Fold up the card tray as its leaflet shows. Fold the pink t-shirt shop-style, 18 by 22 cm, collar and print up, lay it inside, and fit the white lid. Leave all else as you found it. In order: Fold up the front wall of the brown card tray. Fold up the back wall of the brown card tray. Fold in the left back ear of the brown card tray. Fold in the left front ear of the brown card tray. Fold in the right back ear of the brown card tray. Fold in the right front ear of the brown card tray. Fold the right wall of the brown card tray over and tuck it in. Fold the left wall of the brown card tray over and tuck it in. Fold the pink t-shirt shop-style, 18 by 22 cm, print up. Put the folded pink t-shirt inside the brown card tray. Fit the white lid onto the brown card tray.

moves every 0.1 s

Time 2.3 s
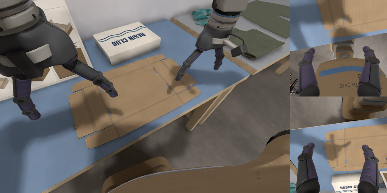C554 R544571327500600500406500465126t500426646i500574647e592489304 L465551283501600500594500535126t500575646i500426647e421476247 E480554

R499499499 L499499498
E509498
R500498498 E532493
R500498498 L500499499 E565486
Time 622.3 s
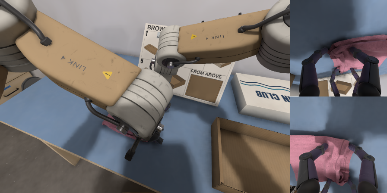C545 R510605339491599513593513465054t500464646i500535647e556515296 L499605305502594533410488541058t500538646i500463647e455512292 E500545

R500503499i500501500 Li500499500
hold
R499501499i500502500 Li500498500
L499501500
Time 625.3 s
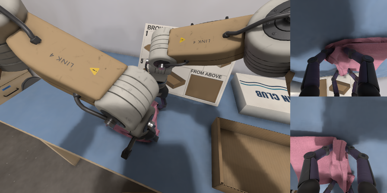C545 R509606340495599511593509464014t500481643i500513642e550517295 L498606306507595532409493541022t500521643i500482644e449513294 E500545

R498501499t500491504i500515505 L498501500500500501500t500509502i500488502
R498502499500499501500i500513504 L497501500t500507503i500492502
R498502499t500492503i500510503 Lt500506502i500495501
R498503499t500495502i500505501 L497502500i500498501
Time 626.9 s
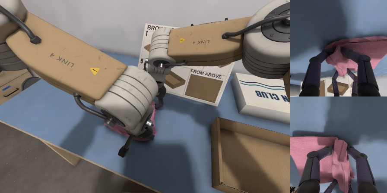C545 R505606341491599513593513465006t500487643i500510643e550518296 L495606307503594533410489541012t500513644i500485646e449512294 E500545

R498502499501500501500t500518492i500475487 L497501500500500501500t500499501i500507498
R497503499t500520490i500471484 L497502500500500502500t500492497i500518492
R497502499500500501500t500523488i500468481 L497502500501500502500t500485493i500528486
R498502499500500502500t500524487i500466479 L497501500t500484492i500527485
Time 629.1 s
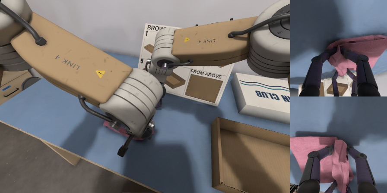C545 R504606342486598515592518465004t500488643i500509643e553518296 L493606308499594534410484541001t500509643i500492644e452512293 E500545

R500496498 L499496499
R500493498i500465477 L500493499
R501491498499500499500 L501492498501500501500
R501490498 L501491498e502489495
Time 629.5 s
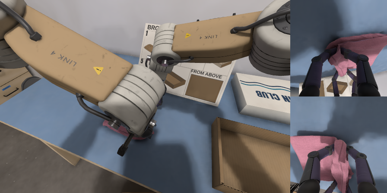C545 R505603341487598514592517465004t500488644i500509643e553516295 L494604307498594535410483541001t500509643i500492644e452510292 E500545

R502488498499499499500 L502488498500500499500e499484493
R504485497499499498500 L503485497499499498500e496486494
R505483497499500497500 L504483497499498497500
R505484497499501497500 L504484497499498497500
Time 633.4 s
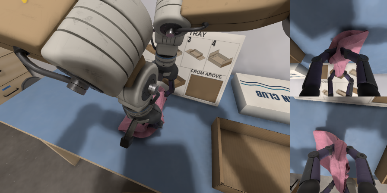C545 R514582336499600510594505465004t500488644i500509643e553501289 L502582303514595528407503535001t500509643i500492644e442498288 E500545

R508486493499500498500 L506486494498500495500
R509486494499500498500 L507486495498500495500
R508486494499500497500 L508486494498500495500
R507486494499500497500 L507486494498500495500
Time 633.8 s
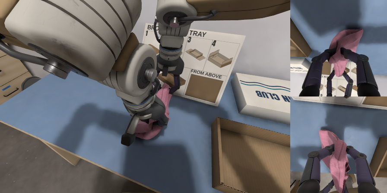C545 R517577334502600508594501465004t500488644i500509643e553498286 L505577301521594525407511535001t500509643i500492644e439496287 E500545

R506489494 L505489495499500496500
R504492496499500498500 L504492496499500497500
R503495497
L500498499
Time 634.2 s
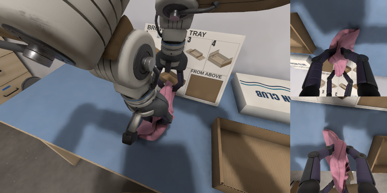C545 R519574333504600507594498465004t500488644i500509643e553496285 L507573299525594524408516535001t500509643i500492644e438495287 E500545

hold
hold
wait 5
R501496498 L501496498
R503493497 L503493497500500499500
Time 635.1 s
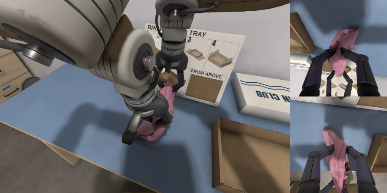C545 R520573333505600507594498465004t500488644i500509643e553495284 L507573299525594524408516535001t500509643i500492644e438495287 E500545

R505490495500501499500 L505489495500500498500e498494497
R506487494 L506487494499500497500e498494496
R506486494499500498500 L506487494499500497500
R506486494 L506487495499500497500
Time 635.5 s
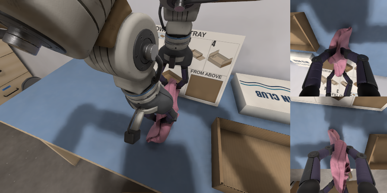C545 R522569331506600506593496465004t500488644i500509643e553493282 L509569297528593523408520535001t500509643i500492644e437493285 E500545

R506486494500500498500 L505486495499500497500
R507486494500500498500 L506486494499500497500
R507487494 L507486494499500497500
R507486494499500498500t500526485 L507486494499500497500
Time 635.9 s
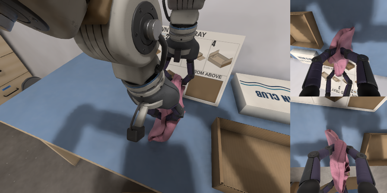C545 R525563329509599506593494465004t500488644i500509643e554489279 L512563296532592521409524534001t500509643i500492644e436491284 E500545

R510485492499501497500 L510485493499500496500
R513484491499500497500 L513484492498500495500
R516484490498500497500 L515484491498500495500
R517484490498500496500e497489487 L516484491498500495500
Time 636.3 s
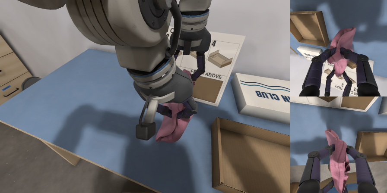C545 R530557326512599504593490465004t500488644i500509643e554485275 L517557293538590519411531533001t500509643i500492644e437490283 E500545

R516484491499500496500e496489486 L515484491498500494500
R515484490499500496500 L514484490498500494500
R514484490498500497500 L515484491498500494500
R515484491498500497500 L515485491498500495500
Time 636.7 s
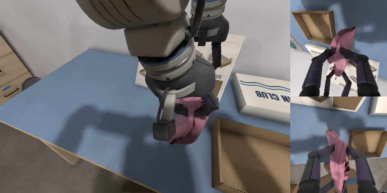C545 R537550322517598503592485465004t500488643i500509643e553481270 L524550289546588516414539532001t500509643i500492644e439489282 E500545

R513487492499500497500i500464476 L512487493499500496500
R509491494499500497500 L508490494499500497500
R504495496 L504494496
L501498498500500499500
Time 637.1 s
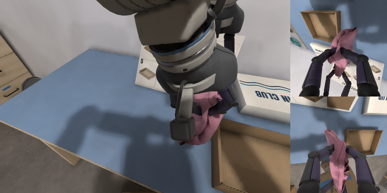C545 R541546320521598501592481465004t500488644i500509643e552479267 L528546287549586515415543531001t500509643i500492644e440489281 E500545

Rt500527485 L500499499
hold
hold
Rt500527484
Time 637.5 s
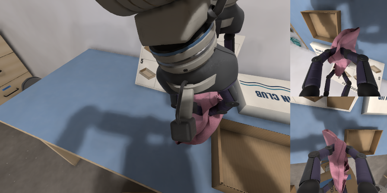C545 R541546320521598501592481465004t500489644i500509644e552479266 L528546287550586515416543532001t500509643i500492644e440489281 E500545

Ri500463475
hold
hold
hold
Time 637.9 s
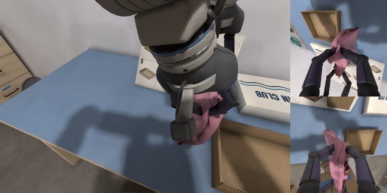C545 R541546320521598501592481465004t500488644i500509644e552479266 L528546287550586515416543532001t500509643i500492644e440489281 E500545

hold
hold
hold
hold
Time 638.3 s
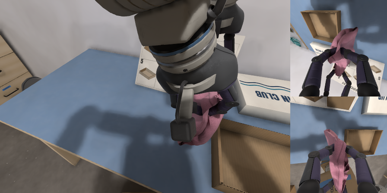C545 R541546320521598501592481465004t500488644i500509644e552479266 L528546287550586515416543532001t500509643i500492644e440489281 E500545

hold
hold
hold
hold
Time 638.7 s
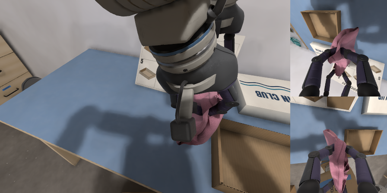C545 R541546320521598501592481465004t500488644i500509644e552479266 L528546287550586515416543532001t500509643i500492644e440489281 E500545

hold
hold
hold
hold
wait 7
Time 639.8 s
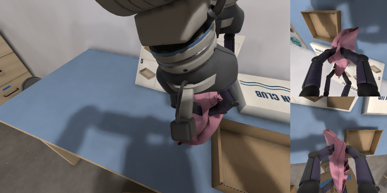C545 R541546320521598501592481465003t500488644i500509644e552479266 L528546287550586515416543532001t500509643i500492644e440489281 E500545

hold
hold
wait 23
B500499500
B498496500
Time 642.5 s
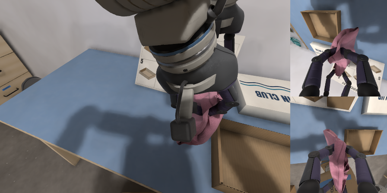C545 R541546320521598501592481465004t500488644i500509644e552479266 L528546287550586515416543532001t500509643i500492644e440489281 E500545

B496490500
B493481500
B490473500
B487466500
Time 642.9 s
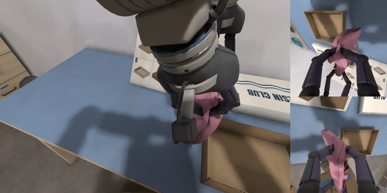C545 R541546320521598501592481465004t500488644i500509644e551479267 L529546287550586515416544532001t500509643i500492644e439489282 E500545

B484460499
B482454499
B480448500
B478445500
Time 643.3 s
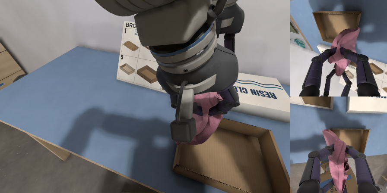C545 R541546320521598501592481465004t500488644i500509644e549479267 L528546287550585515416544532001t500509643i500492644e437489282 E500545

B477442499
B477441499
B478442500
B478442500
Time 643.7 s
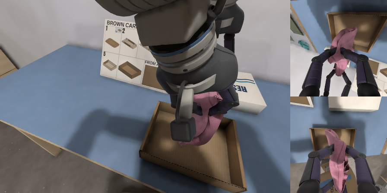C545 R541546320521598501592481465004t500488644i500509644e549479268 L528546287550586515416543532001t500509643i500492644e437489283 E500545

B479445499
B480448499
B482453500
B483458500
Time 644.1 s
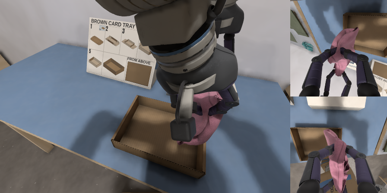C545 R541547320521598501592481465004t500488644i500509644e549479268 L528547287549586515416543532001t500509643i500492644e437489282 E500545

B486466500
B489472500
B493481500
B496489500
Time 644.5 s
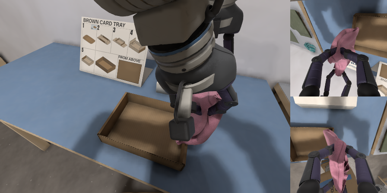C545 R541547320521598501592481465004t500488644i500509644e550479267 L528547287549586515416543532001t500509643i500492644e438489282 E500545

hold
hold
hold
hold
